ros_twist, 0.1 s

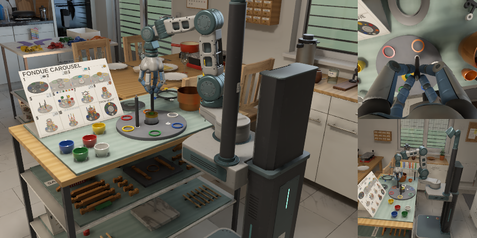R 515 61 165, 0 0 -100, -83 -55 0, 19, tips 0 -20 156, 19 0 158, 0 18 158, -20 0 157. Base. Camera -762 990 673, 70 -60 -39, -65 -76 1

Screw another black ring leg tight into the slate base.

twist: {linear: {x: 0.000, y: 0.000, z: 0.000}, angular: {x: 0.00, y: 0.00, z: 2.02}}
gripper: {position: 0.023}
thumb: {thumb_x: 0.000, thumb_y: 0.000, thumb_z: 0.000}
index: {index_x: 0.000, index_y: 0.000, index_z: 0.000}
middle: {middle_x: 0.000, middle_y: 0.000, middle_z: 0.000}
ring: {ring_x: 0.000, ring_y: 0.000, ring_z: 0.000}
cmd_vel: {linear: {x: 0.000, y: 0.000}, angular: {z: 0.00}}
